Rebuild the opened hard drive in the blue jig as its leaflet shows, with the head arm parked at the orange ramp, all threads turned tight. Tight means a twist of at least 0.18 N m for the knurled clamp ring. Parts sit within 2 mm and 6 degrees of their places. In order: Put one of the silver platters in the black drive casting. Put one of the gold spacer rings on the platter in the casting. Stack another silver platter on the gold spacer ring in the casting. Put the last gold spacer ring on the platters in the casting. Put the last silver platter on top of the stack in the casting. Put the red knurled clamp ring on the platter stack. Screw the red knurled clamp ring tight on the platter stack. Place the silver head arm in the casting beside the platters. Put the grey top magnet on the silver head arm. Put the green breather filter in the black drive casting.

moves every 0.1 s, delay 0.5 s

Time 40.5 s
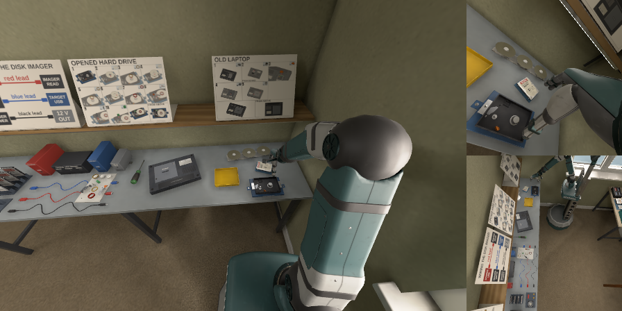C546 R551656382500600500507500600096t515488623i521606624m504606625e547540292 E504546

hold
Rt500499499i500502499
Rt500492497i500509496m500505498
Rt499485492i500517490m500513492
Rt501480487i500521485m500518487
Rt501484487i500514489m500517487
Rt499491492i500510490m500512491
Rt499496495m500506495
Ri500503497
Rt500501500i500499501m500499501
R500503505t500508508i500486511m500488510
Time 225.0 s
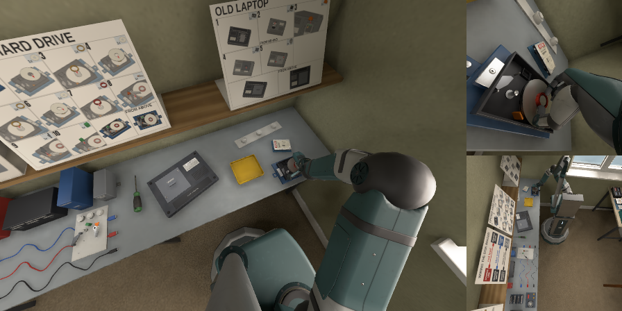C562 R586693338525597500499500600016t515525607i517568607m507544567e565563271 E568562

R501501499503516511500
R501501499504517511500m500501499
R501502499505517511500
R500502499505516511500
R500502499505516510500
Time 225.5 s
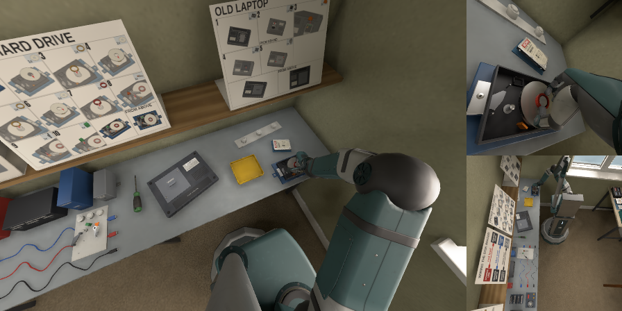C562 R586693338506600499525500597016t513525607i517568607m507544564e566563270 E568562

R501502499506516510500
R501503498507516510500t509515494
R501503498508516510500
R501503498509515510500
R500503499508513508500
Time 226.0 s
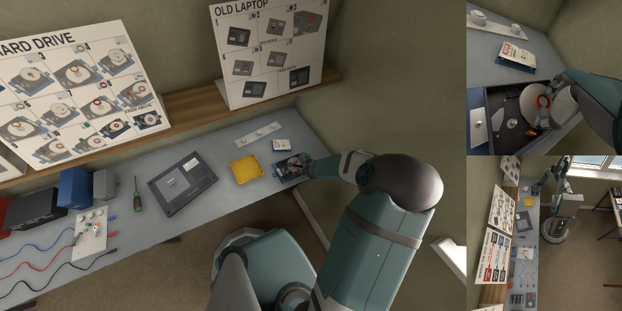C562 R585693338485598510554500584016t512526606i518568608m507545563e567563270 E568562

R500503499506509506500
R501503499503506504500
R501503499501503502500
hold
Rt510514495
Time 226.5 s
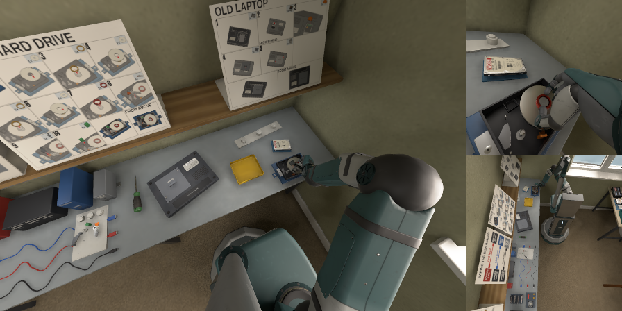C562 R584693339474592529573499568016t513526606i518568608m507545563e568564271 E568562

hold
Rt505507498i500491496
R501503499t499500500i500499500
Rt498498500i500502500
Rt498495500i500504500
Rt499492500i499509499m500499503
Rt501494500i498509499m500499506
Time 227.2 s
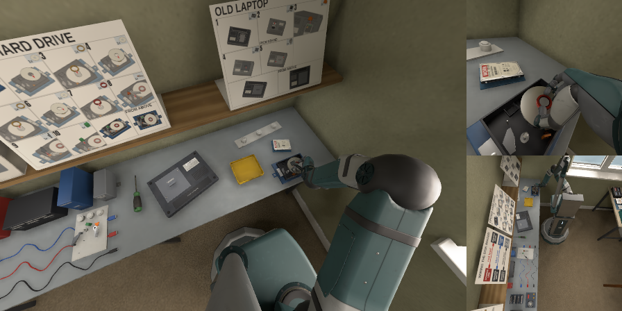C562 R585693339473591532576499565016t514525606i518568608m507545563e568564271 E568562

Rt503496500i498504499m500500506
Rt503499500i499500500m500500506
Rm500500505
Rt501500500i500499500m500499504
hold
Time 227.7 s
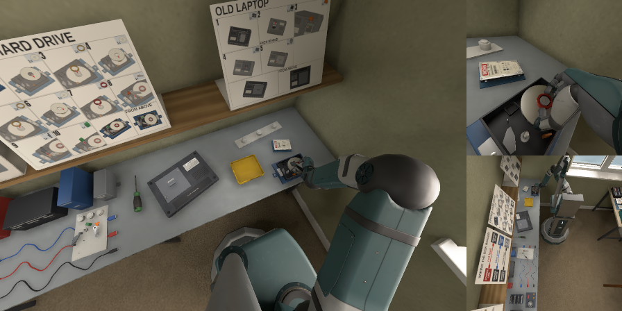C562 R585694338473591531576500565025t512519606i518575608m507544565e568565271 E568562

hold
R500499500498498498500
R500499500496495496500
R499499501494491494500
R499500501492488492500
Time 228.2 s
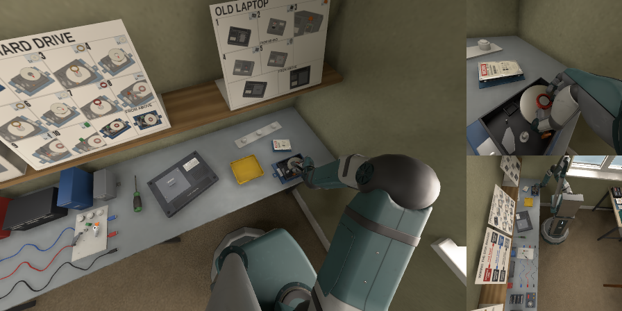C562 R585694338473591531576500565027t516518606i516577608m507543574e568565271 E568562

R500500501492486491500
R500499500492485490500
R500499501493484490500
R500499501493484490500
R499500500494484490500
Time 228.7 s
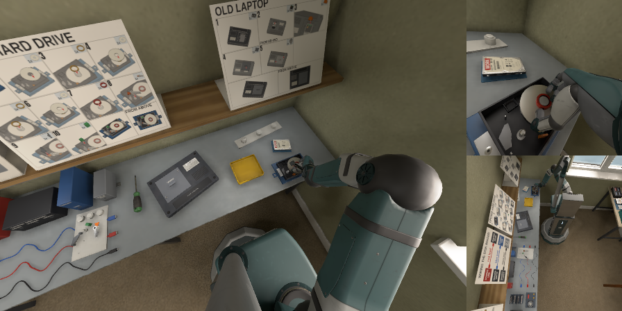C562 R585694338477595521567500574027t516518606i516577607m507543574e568564270 E568562

R499499500495484490500
R499500500496485490500
R500500501497484489500
R500500501497484489500
R499500500497484489500
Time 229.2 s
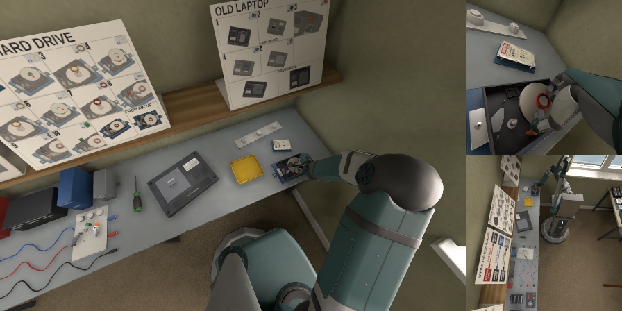C562 R585694338493600504544500590027t516518606i516577607m507543574e567563270 E568562

R499500500498485489500
R499500500499485488500
R499500499500485488500
R499500500500486489500
R500499500500489491500
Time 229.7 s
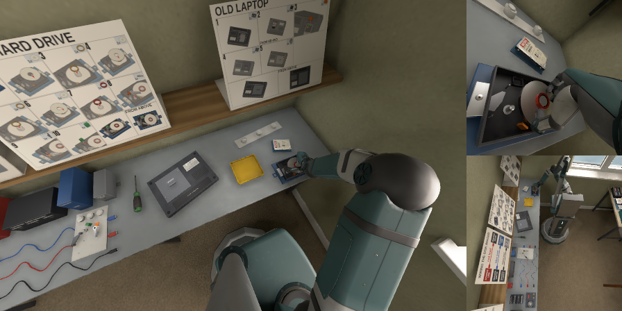C562 R586694338512599498516500599027t516518606i516577607m507543574e566563271 E568562

R500500500500492493500
hold
hold
hold
Rt501505500i501495500
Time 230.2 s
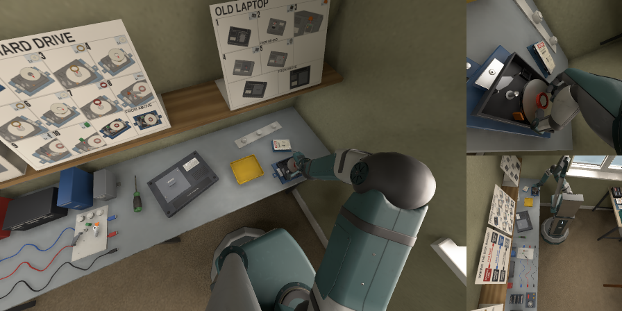C562 R587693338532595503490500600027t516518606i516577607m507543574e565563271 E568562

hold
Ri501495500
Ri500495500
Rt500501500i500495500
Rt500499500i500495500
Ri500499500
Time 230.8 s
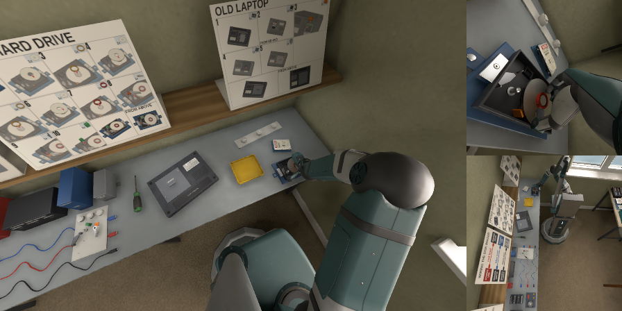C562 R587693338535594504487500599022t516521606i517573608m507543574e564563271 E568562

Rt500503499i500496498m500500499
Rt501510497i502491496m500500497
Rt502515495i503486493
R500500499t501513496m500500497
Rt501515495i502484493m500500497
R499500500500501501500i502484493m500500497
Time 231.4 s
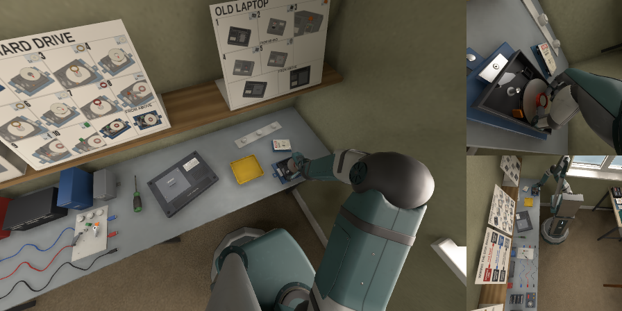C562 R587693338535594504487500599018t517522606i517568608m507543574e564563271 E568562

R500500500500504503500m500500497
R501500500500508506500m500500497
R501500499500511509500
R501500499500514511500t503515494m500500497
R502501499501516512500
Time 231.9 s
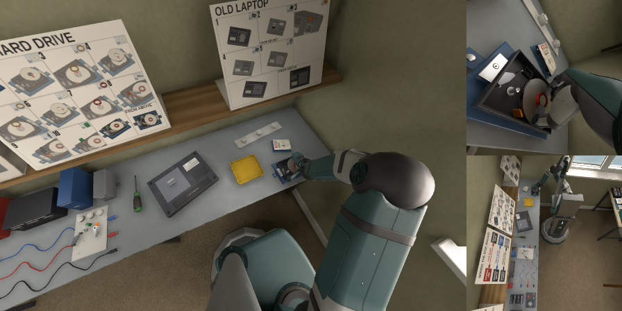C562 R587693338535594504487500599015t516525606i517568608m507543569e565563271 E568562

R502501499501517512500
R502501499502517512500t506515493m500501499
R502501499503516511500
R502501499503516511500
R501501499504517511500
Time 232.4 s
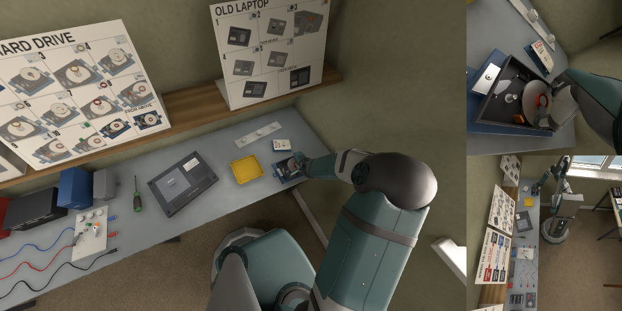C562 R586693338521598499505500600015t513525607i517567608m507543565e565563271 E568562

R501501499504517511500t509515493m500501499
R502501499505517511500
R502502498506517511500
R501502498507516510500
R501502498507516510500
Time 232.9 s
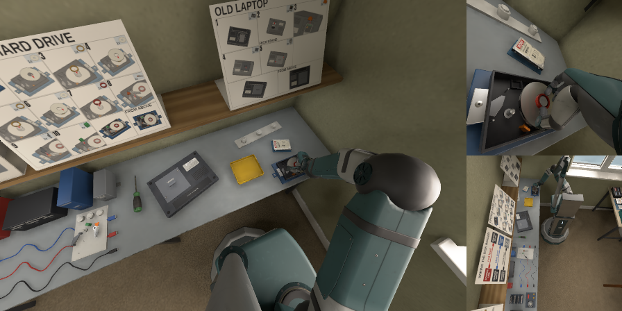C562 R585693338500600500533500594015t511525607i517567608m507544563e566563270 E568562

R502503498507516510500
R502503498508515510500t509514495
R502503498508513509500
R502503498506510507500
R503503497503507504500
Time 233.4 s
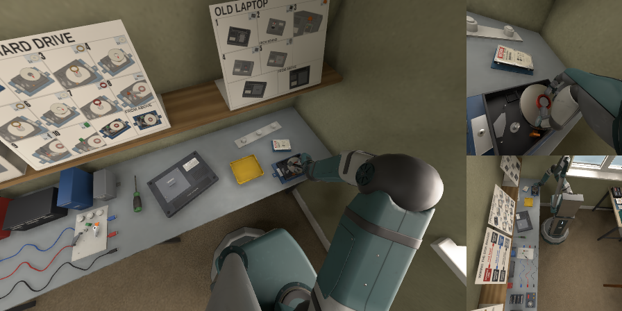C562 R584693338483597514559499581016t512526606i517568608m507545562e567563270 E568562

hold
hold
R502502497500501500500t504511496i502488494
Rt501504499i500496499
Rt500499500i500501500
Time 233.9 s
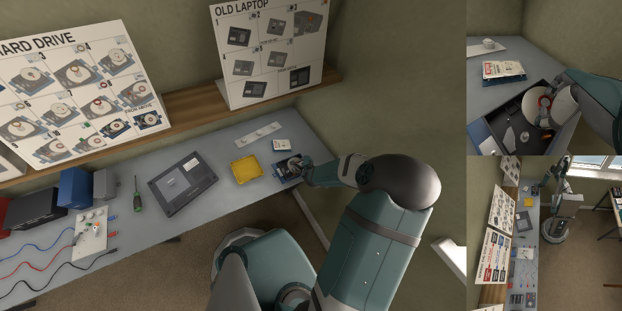C562 R584693339473591531575500566016t516526606i517568608m507545562e568564271 E568562

Rt499496501i499503500
R502502497t499494500i499505500
Rt499493500i499509499m500499505
Rm500498507
R500500500500500500500i500503499m500499508
Rm500500506
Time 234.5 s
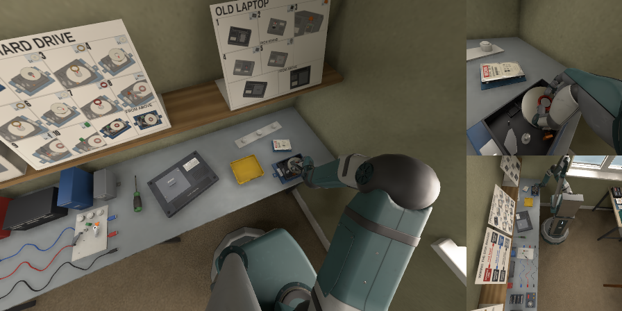C562 R585693339473591532576500565017t517525606i517569608m507545562e568565271 E568562

Rm500500505
hold
hold
R500500501498498498500
R500499501496495496500
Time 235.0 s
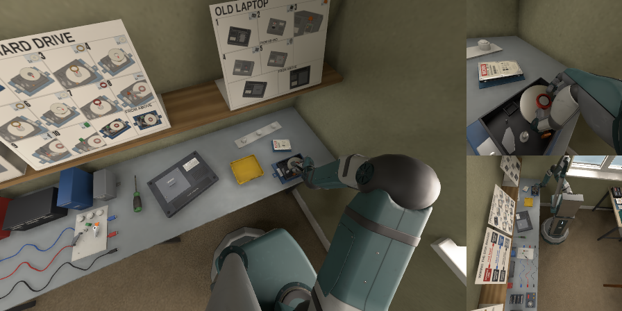C562 R585693338473591532576500565028t516518607i516577607m507543570e568565271 E568562

R500499501494491494500
R500499500492488492500
R500499500492486491500
R500499500492485490500
R500500501493484490500
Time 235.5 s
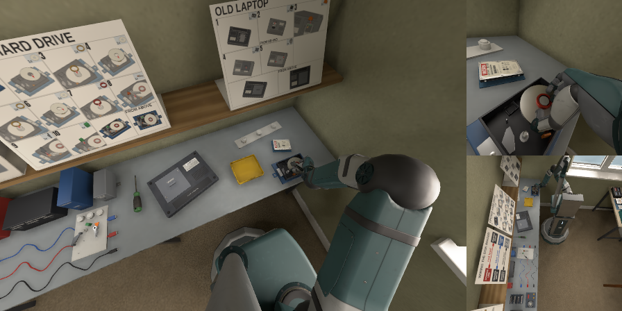C562 R585694338474592529574500567028t516517607i516577607m507543574e568564271 E568562

R500500501493484490500
R500500500494484490500
R500499500495484490500
R499499500496484490500
R499499501497484490500
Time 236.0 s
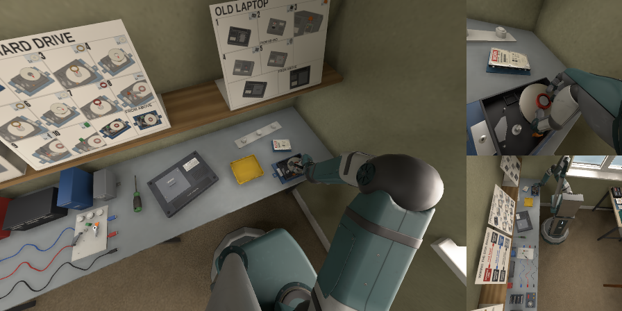C562 R585693338484598511557500582028t516517607i516577607m507543574e567563270 E568562

R499500500497484489500
R499500500498484489500
R499500500498485489500
R499500500499485488500
R499500500499485488500
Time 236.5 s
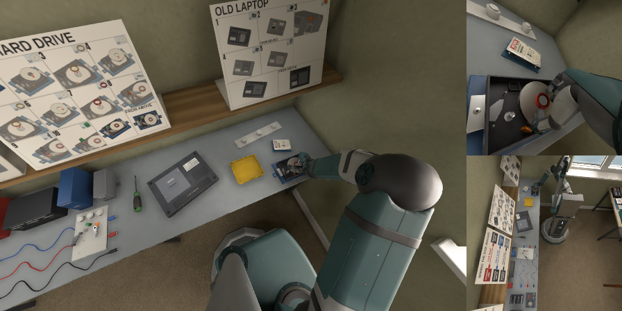C562 R586693337502600500530500595028t516517607i516577607m507543574e566563270 E568562

R499500500500486488500
R499500500500489491500
R500500500500492494500
R500500500500496497500
hold
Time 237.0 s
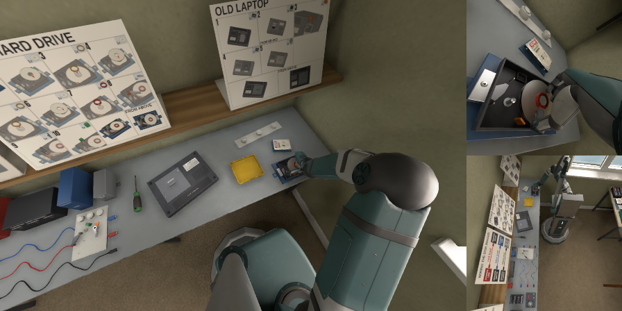C562 R586693338523597500502500600028t516517607i516577607m507543574e565563271 E568562

hold
Rt501505500i500495500
hold
Ri501495500
Ri500495500
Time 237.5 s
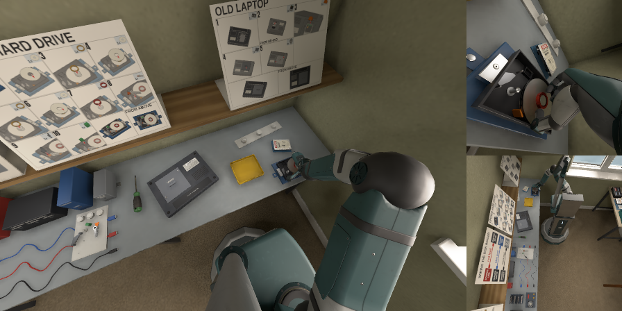C562 R587693338535594504487500599028t516517607i516577607m507543574e564563271 E568562

Rt500501500i500495500
Rt500499500i501495500
Ri500499500
Rt500503499i500497499m500500499
Rt501510497i502491496m500500497
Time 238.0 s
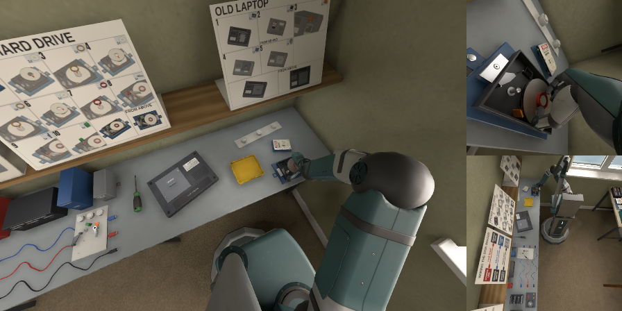C562 R587693338535594504487500599020t517522607i517570607m507543574e564563271 E568562

Rt501515495i502486493
Rm500500497
Rt501511497i502488495m500500497
R501500500501501501500t501506498i502492497m500500497
R501500500500504503500m500500497
R501500500500508506500t501507498m500500497
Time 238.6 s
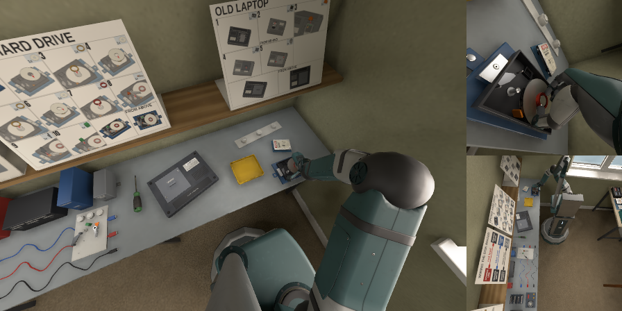C562 R587693338535594504487500599016t517525606i517567607m507543572e564563271 E568562

R501501500500511509500t501508497i501490496m500500497
R501501500500514511500t502510496i501488495m500500497
R501501500500516512500t503512495i502487494
R501501500501516512500t504513495i502485494m500501498
R501501499502516512500t506515494i502484493
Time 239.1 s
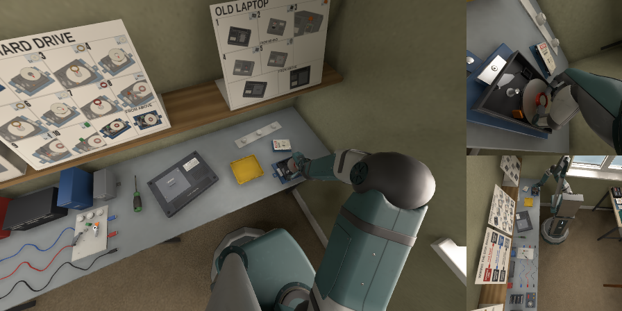C562 R587693338530595502492500600016t516525606i518568608m507543567e565563271 E568562

R502501499503517511500m500501499
R503501499503517511500
R503502499504517511500t509515494
R503502498505517511500
R503502498505517511500
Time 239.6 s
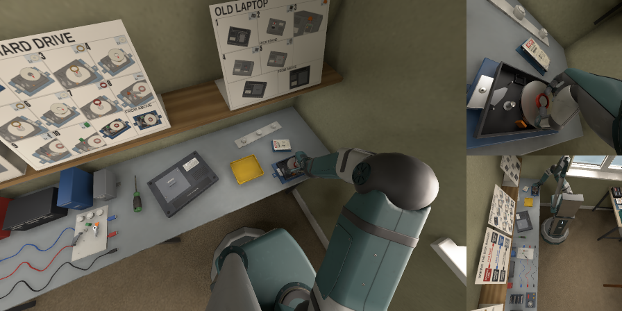C562 R585693338510599498519500598016t511525607i518568608m507544563e565563271 E568562

R503503498505517511500
R503503498506517511500
R503503498508517510500
R503503497508516510500t511515494
R503503497508516510500
